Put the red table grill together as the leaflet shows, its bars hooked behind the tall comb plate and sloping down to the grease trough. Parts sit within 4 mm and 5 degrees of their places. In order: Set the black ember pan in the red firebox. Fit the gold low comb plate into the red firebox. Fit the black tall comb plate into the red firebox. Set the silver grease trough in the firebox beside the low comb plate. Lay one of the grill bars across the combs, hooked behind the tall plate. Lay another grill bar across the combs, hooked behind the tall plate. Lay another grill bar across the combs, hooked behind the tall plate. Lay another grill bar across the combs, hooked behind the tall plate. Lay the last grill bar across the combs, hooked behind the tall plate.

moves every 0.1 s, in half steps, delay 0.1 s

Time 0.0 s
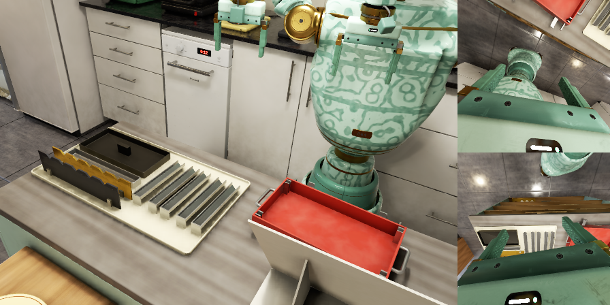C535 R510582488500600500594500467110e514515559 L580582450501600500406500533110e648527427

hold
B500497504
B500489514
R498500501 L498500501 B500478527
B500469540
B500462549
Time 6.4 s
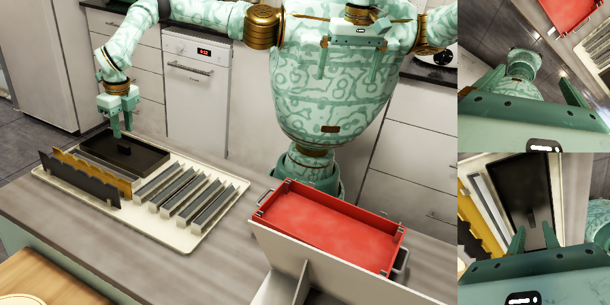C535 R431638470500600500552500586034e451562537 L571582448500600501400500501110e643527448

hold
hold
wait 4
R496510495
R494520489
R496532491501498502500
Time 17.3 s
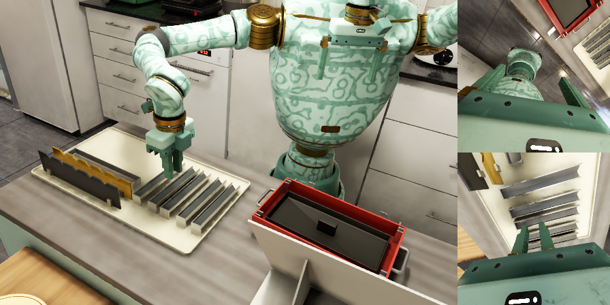C535 R470632420501600500554499584022e452578490 L571582448500600501400500501110e643527448

R392500536
R393500537
R393500537
R393500537
R391500538501498502500
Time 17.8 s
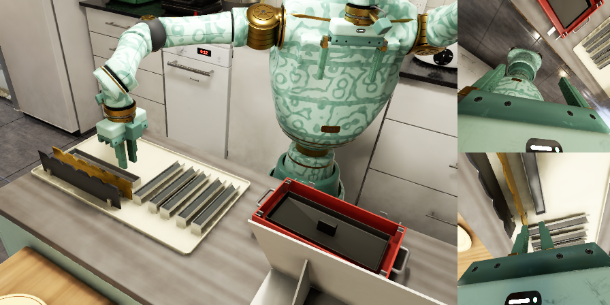C535 R441633429501600500553500585022e449574501 L571582448500600501400500501110e643527448

R399502535
R413500530
R435504523
R462512513
R484512505
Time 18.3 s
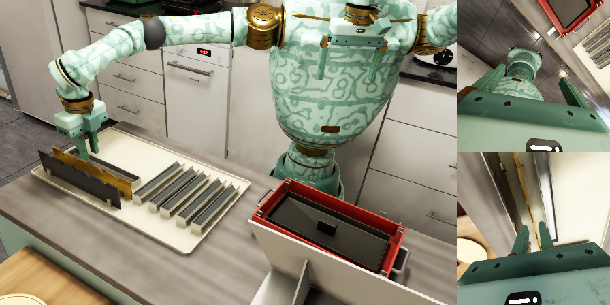C535 R417633437501600500552499585022e449574502 L571582448500600501400500501110e643527448

R496506501
hold
R503500500498500501500
hold
hold
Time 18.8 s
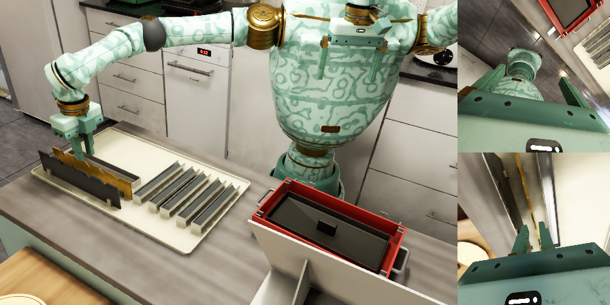C535 R415635438500600500552500585022e449575502 L571582448500600501400500501110e643527448

R500498500
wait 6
R503500500
hold
hold
R500498500
R500500500
R506510498500498500500
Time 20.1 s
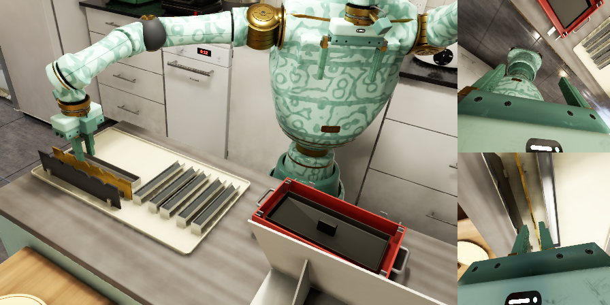C535 R415635438500600500552500585022e449575502 L571582448500600501400500501110e643527448

R509520496
R508530497
R503534500
R501530502
R500520500
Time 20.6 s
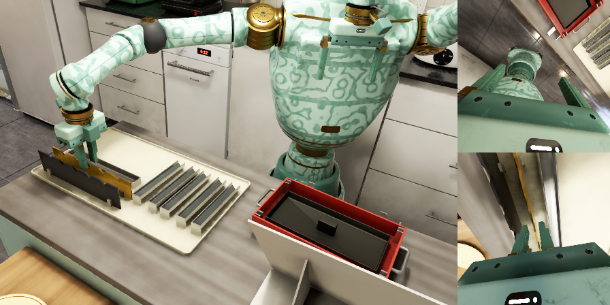C535 R416640437500600500551500586022e449576501 L571582448500600501400500501110e643527448

R500510500
hold
hold
R501498502500500500478
hold
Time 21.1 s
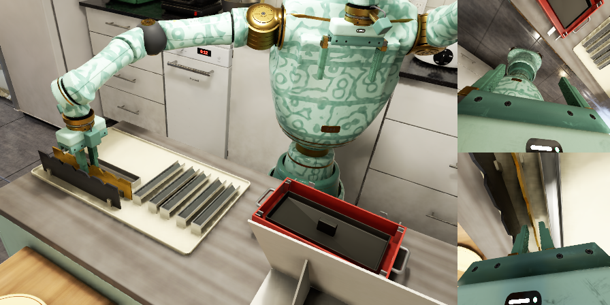C535 R416644437500600500551500586022e449577500 L571582448500600501400500501110e643527448

hold
hold
R500498500
R500488500
R500474500
R501448502
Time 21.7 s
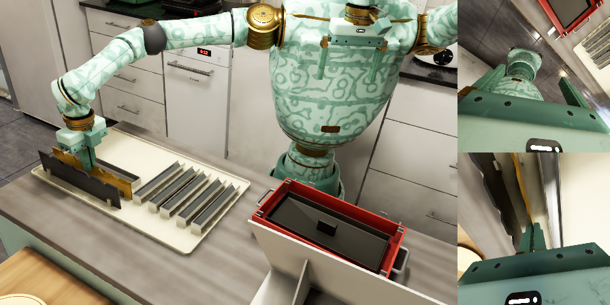C535 R416644437500600500551500586004e449577501 L571582448500600501400500501110e643527448

R507426500
R526414495
R552412489
R577436483
R599464479
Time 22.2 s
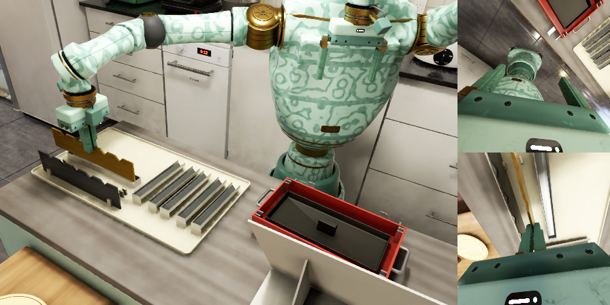C535 R421627436499600500551500586004e448573503 L570582448501600501400501501110e643527448

R612486476500502497500
R610494478
R614498475
R614500475499500498500
R612498476e505504469
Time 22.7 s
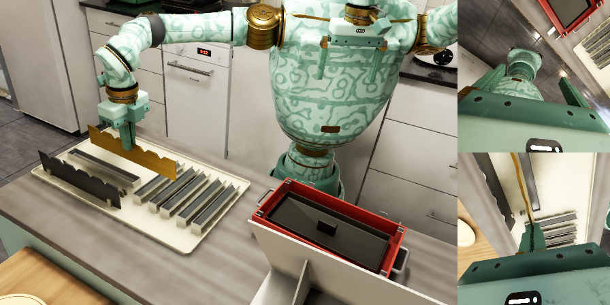C535 R448623430500600500553500585004e448573503 L571582448501600501400501501110e643527448

R612498476e509510458
R612498476500502500500e511512452
R615502477
R612498476
R613498478499500498500
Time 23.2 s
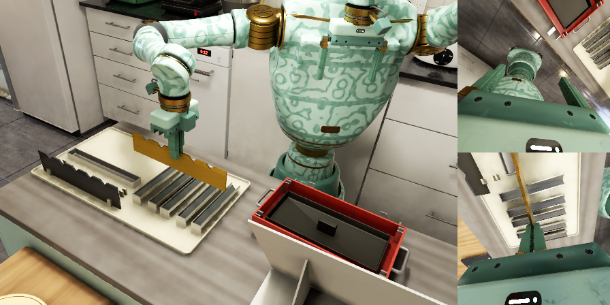C535 R477624424499600500554500584004e451576491 L571582448501600501400501501110e643527448

R612496479
R613498478499502498500
R610498478
R610498478
R610498478
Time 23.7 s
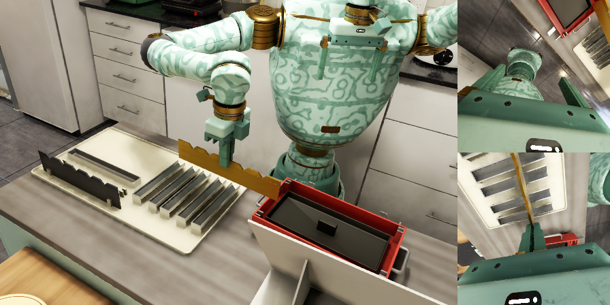C535 R506624419499600500555501583004e460579473 L571582448501600501400501501110e643527448

R610498478
R613496478499502498500
R612498479
R609498479
R608498477500500500500
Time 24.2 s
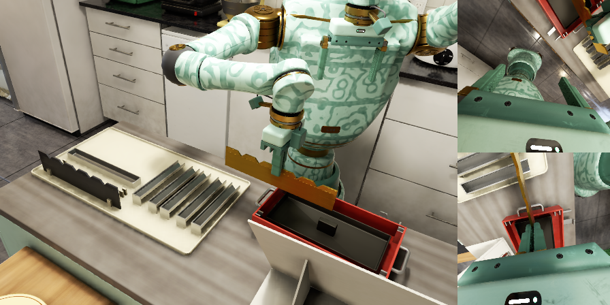C535 R535625413499600500556500583004e476579454 L571582448501600501400501501110e643527448

R608496477500502500500
R609498479e591504455
R598498482
R581500485499500498500
R552504489
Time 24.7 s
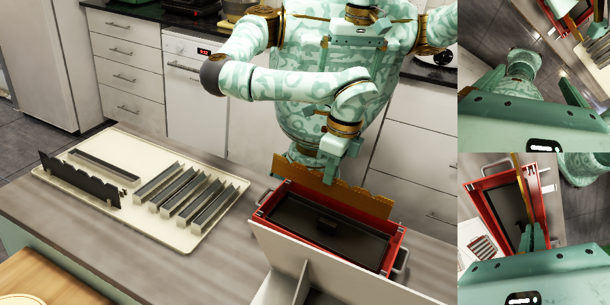C535 R562625407499600500557500582004e500579441 L571582448501600501400501501110e643527448

R525510494
hold
R500500500
hold
hold
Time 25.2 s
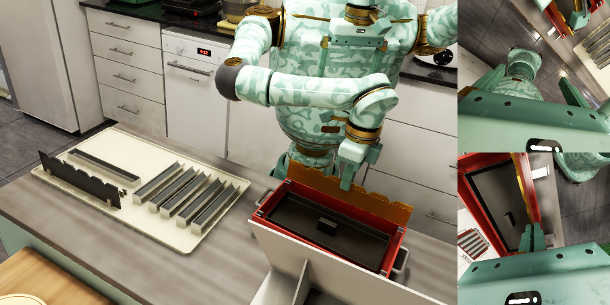C535 R570627406500600500557500582004e506580439 L571582448500600501400500501110e643527448

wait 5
R500496503
hold
hold
hold
R501500504495500496500
R502504506491500492500
R502510506492500493500
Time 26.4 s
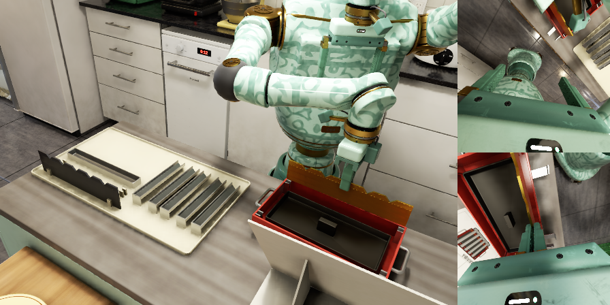C535 R570628406501600497557501582004e505580439 L571582448500600501400500501110e643527448

R500512503
R501512502
R501506502
R498502504
R496500505
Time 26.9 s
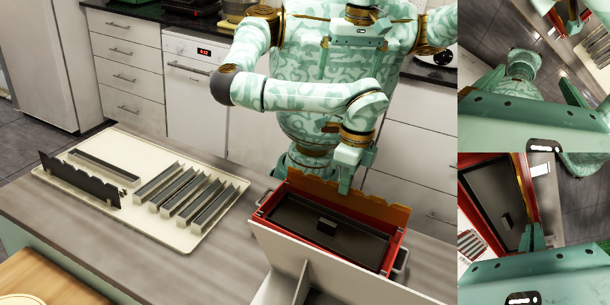C535 R570631406504600495557502582004e503584441 L571582448500600501400500501110e643527448

R495504504501500502500
R498510501504500505500
R500520500504500505500
R501526502504500505500
R501526502502500503500
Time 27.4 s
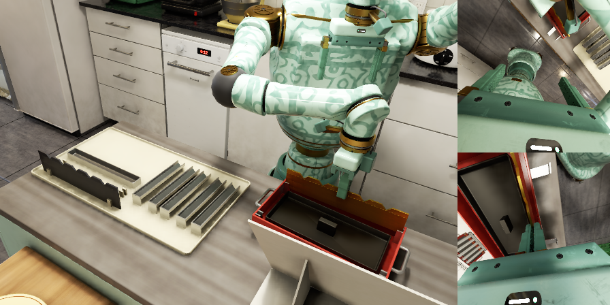C535 R570634406501600497557502582004e504585441 L571582448500600501400500501110e643527448

R500522500502500503500
R500516500
R501508502
R501502502
hold
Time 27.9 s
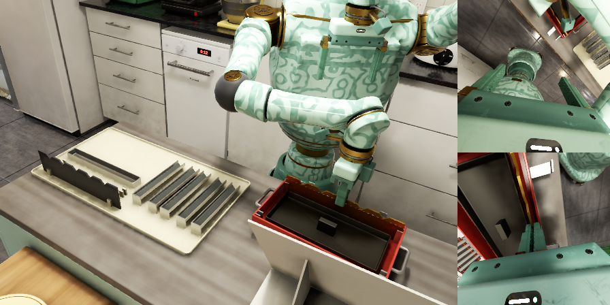C535 R570639406499600499557502582004e506588441 L571582448500600501400500501110e643527448

R501500502500500500500
hold
hold
R500504500500500500512
hold
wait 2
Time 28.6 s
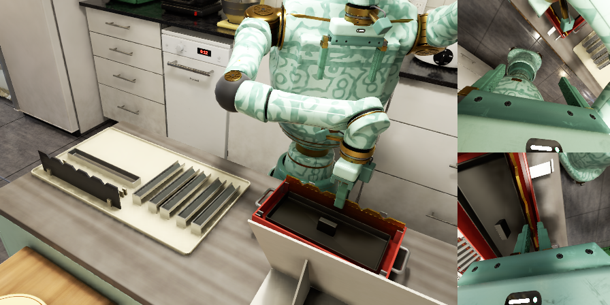C535 R570640406499600499557502582016e506588441 L571582448500600501400500501110e643527448

R500494500
R500484500
R498464501
R495442504
R472442506
R436460511e442482516
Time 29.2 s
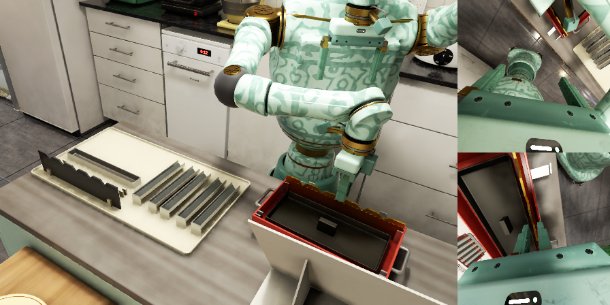C535 R569633406499600498557502582016e505583440 L571582448500600501400500501110e643527448

R404482514502498499506
R390496517
R388500516
R389502518
R389504518501498502500
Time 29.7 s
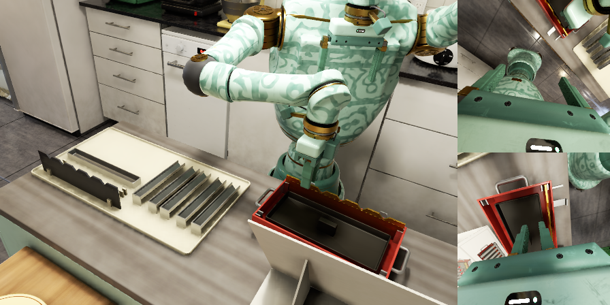C535 R547628409500600498556501583022e485581448 L571582448500600501400500501110e643527448

R389504518
R388502516
R389502518
R389502518501498502500e446504568
R389504518
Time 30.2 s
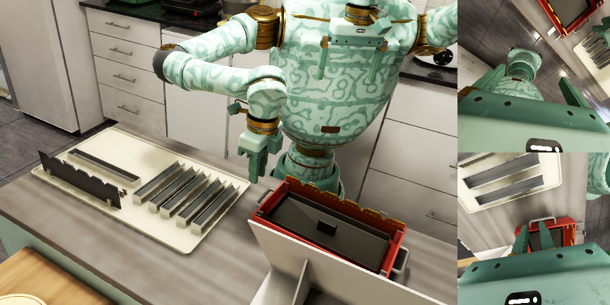C535 R521628413500600499555501583022e466581464 L571582448500600501400500501110e643527448

R389502518
R390502517
R390502517
R392502518500498500500
R392502518
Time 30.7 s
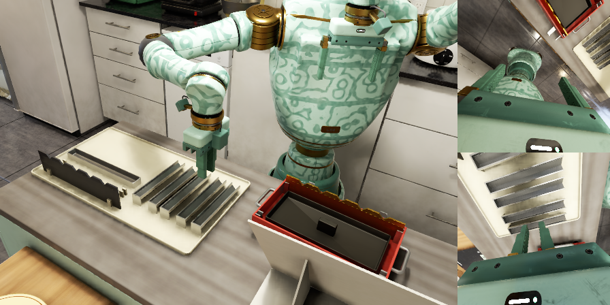C535 R489629417500600499555501584022e455580482 L571582448500600501400500501110e643527448

R392502518
R392502518501500502500
R390500517501498502500
R390502517
R390502517
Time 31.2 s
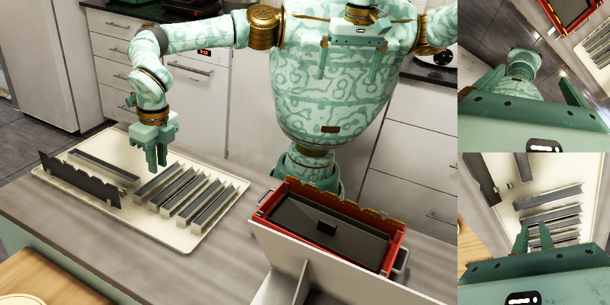C535 R460630422500600500553500585022e451578494 L571582448500600501400500501110e643527448

R393502517
R392502518
R392502518500498500500
R390502517
R399502515500498503500
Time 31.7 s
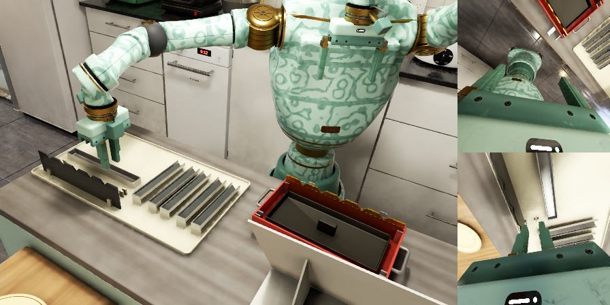C535 R435631425501600500553500585022e450577496 L571582448500600501400500501110e643527448

R414502512
R436504511
R465512506501500502500
R486512501
R496506498
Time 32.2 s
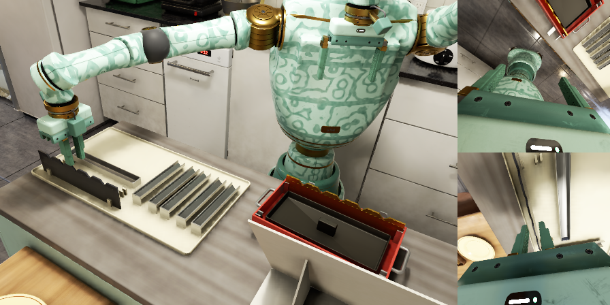C535 R412633429501600500552500586022e452579489 L571582448500600500400500501110e643527448

hold
hold
hold
hold
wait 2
R500510500
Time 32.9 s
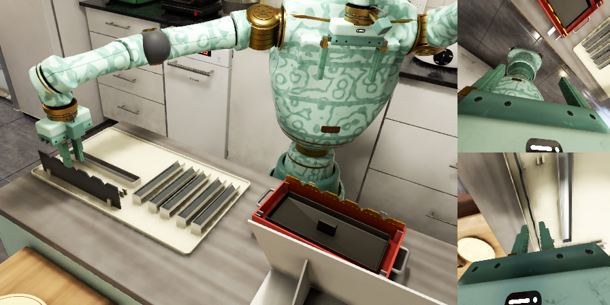C535 R411633428500600500552500586022e453579488 L571582448500600501400500501110e643527448

R500524500498500501500
R500534500
R498536501
R500530500
R500522500
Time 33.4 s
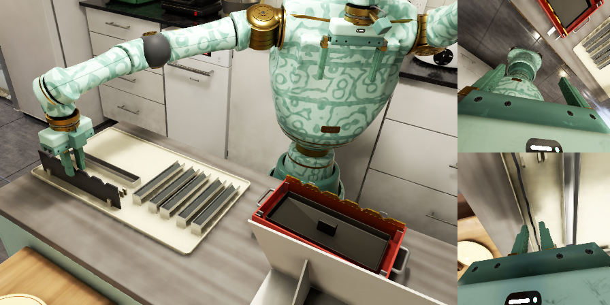C535 R411641428499600500552501586022e453582488 L571582448500600501400500501110e643527448

R501512502
hold
hold
R500498500500500500478
hold
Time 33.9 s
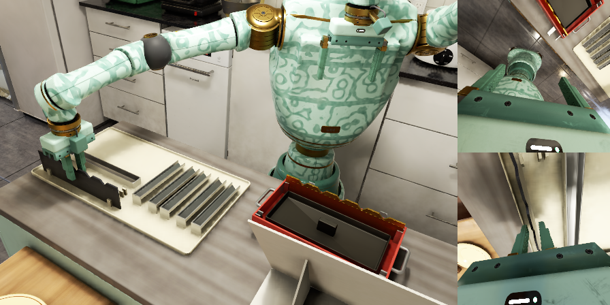C535 R411643428499600500552501586022e453583488 L571582448500600501400500501110e643527448

hold
hold
R500496500
R500488500
R502472499
R503446500
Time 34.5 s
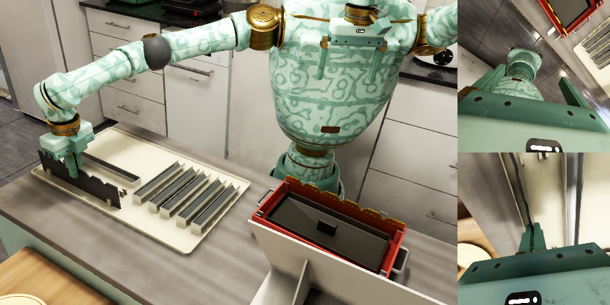C535 R411642428500600500551500586004e453583487 L570582448501600501400501501110e643527448

R509426498497500500500
R535426487
R568442474
R595464464500500500500e496486511
R606480461e498492501
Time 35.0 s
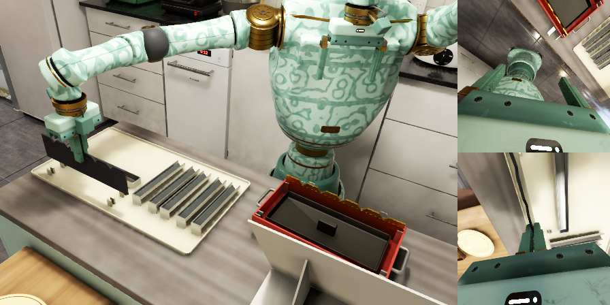C535 R420628425499600499552501586004e452578490 L570582448501600501400501501110e643527448

R609488459500502497500e504498492
R610490460
R611488458
R610488460500500500500
R612488459
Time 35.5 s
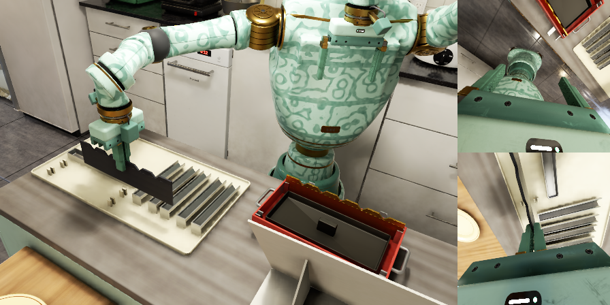C535 R448626414500600500553500585004e453578488 L571582448501600501400501501110e643527448

R610488460499500498500
R607488460
R609488459499502498500
R607488460
R610488460
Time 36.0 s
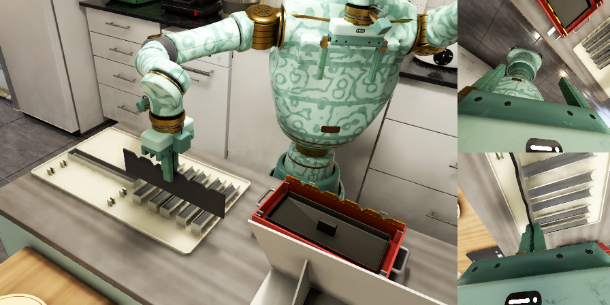C535 R473624405500600500554501584004e458580476 L571582448501600501400501501110e643527448

R609488462500500500500
R609490462
R607488460
R606488461500502500500
R609488462
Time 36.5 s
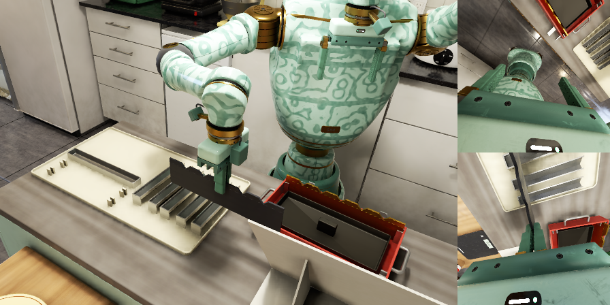C535 R504622394500600500555500584004e471579460 L571582448501600501400501501110e643527448

R609490462
R606490461
R607488460499500498500
R607488463499502498500
R603490464
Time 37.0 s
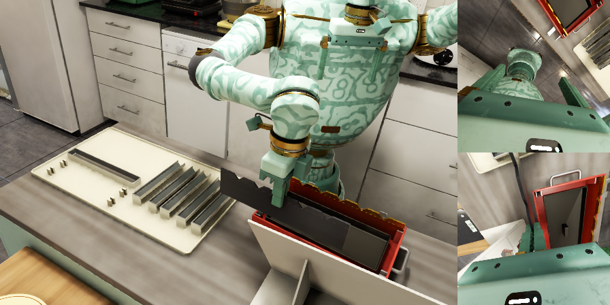C535 R532621383500600501556500583004e491577445 L571582448501600501400501501110e643527448

R587504470
R569518476
R538526487
R512522496
R498512501
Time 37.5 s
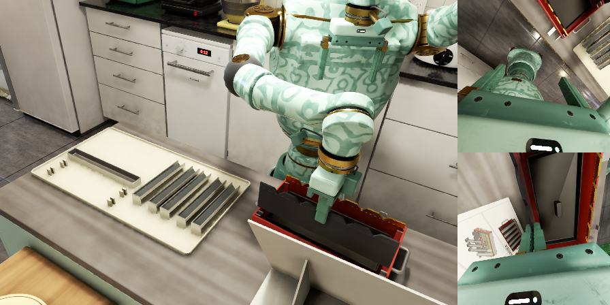C535 R550625377500600500556500583004e511577438 L571582448500600501400500501110e643527448

hold
hold
hold
hold
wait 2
R501498502496502495500
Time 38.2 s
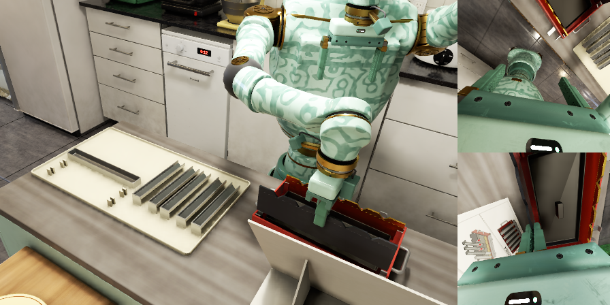C535 R549626377500600500556500583004e511578438 L571582448500600501400500501110e643527448

R502500503494502492500
R501504504
R500510503
R501510502
R501506502
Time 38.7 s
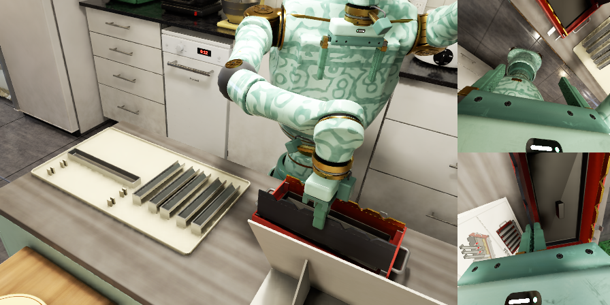C535 R549629377504600498557500582004e508581439 L571582448500600501400500501110e643527448

R498502504
R496500505
R498502504500500503500
R501508502501500504500
R501518502504500505500
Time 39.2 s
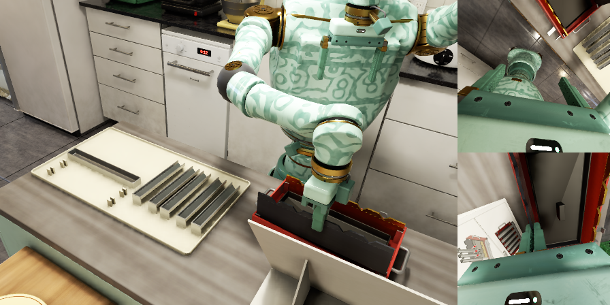C535 R549630377503600497557501582004e507582439 L571582448500600501400500501110e643527448

R501522502
R502524499502500503500
R502520499502500503500
R501514502
R500508503500500503500
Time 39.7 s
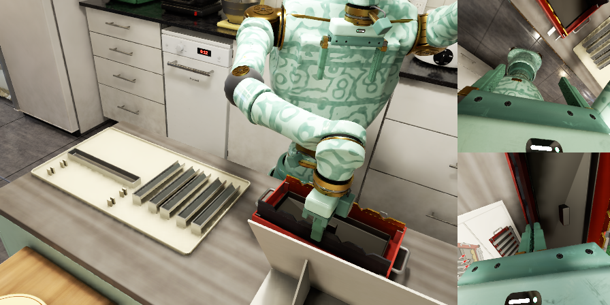C535 R550637377500600500557500582004e512584439 L571582448500600501400500501110e643527448

hold
R500498500
hold
hold
hold
R501500502500500500514
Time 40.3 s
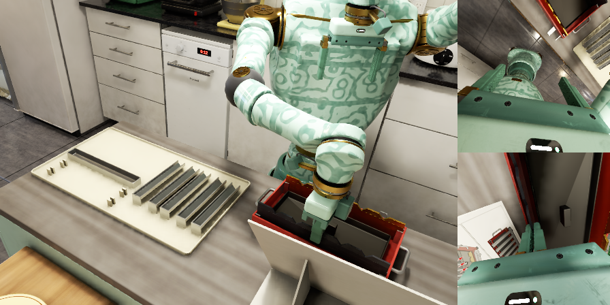C535 R550638377500600500557500582004e512585439 L571582448500600501400500501110e643527448

hold
hold
hold
R498494501
R498484501
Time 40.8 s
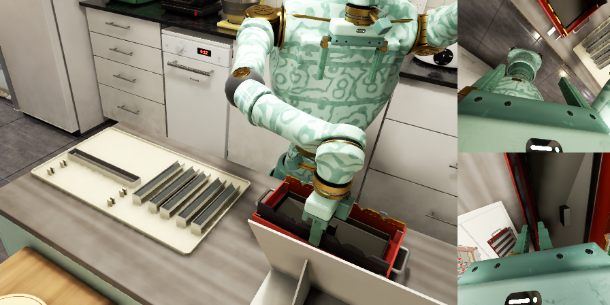C535 R550638377500600500557500582018e512585439 L571582448500600501400500501110e643527448

R500462500
R501438502
R482436513
R450452530
R421478544
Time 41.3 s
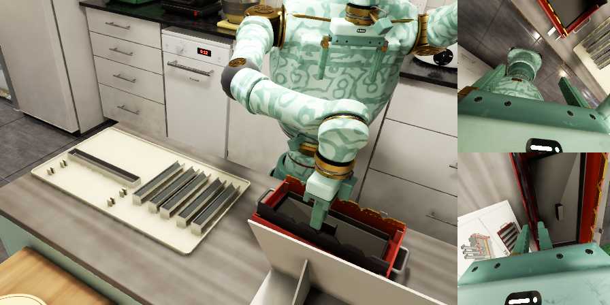C535 R547626379499600500557501582018e509580438 L571582448500600501400500501110e643527448

R408498554500498500500
R406510558
R403514560
R400514560
R401514558503498500500
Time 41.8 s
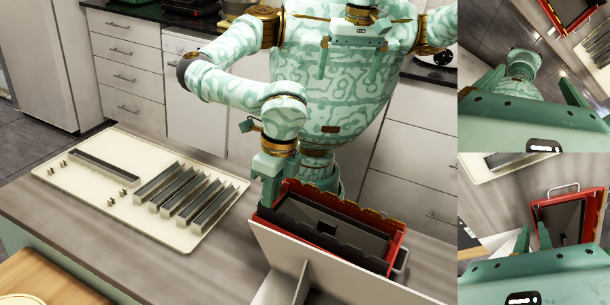C535 R523627392499600499556501583018e484581449 L571582448500600501400500501110e643527448

R401514558
R403514560
R404514559502498499500
R401514558
R401514558
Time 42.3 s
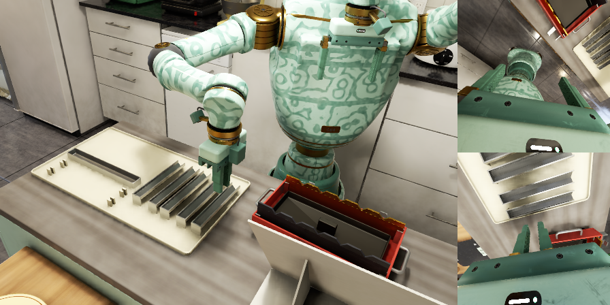C535 R498630407500600499555501584018e464582468 L571582448500600501400500501110e643527448

R403514557
R401514558501498502500
R403512560
R403512560
R403512557500498500500
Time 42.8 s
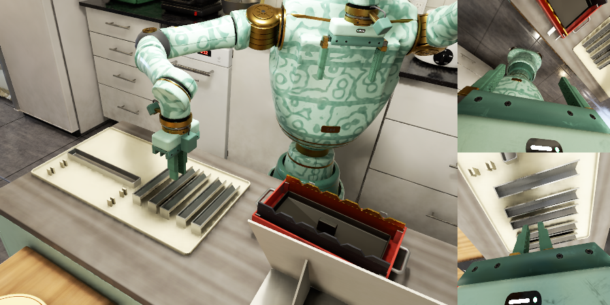C535 R472634422500600500554500584018e452580489 L571582448500600501400500501110e643527448

R405512556
R406512558
R404512559
R403512557500498500500
R405512556
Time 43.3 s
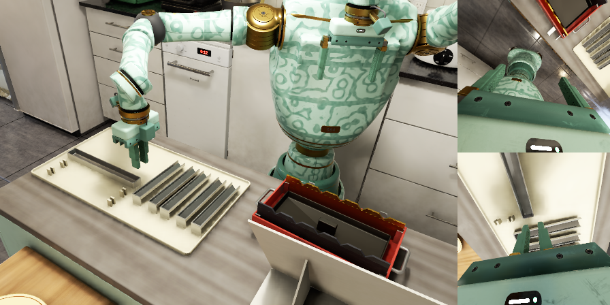C535 R447638436500600500553500585018e448573507 L571582448500600501400500501110e643527448

R404512559
R411510554
R421510548501498502500
R442512536
R466516521
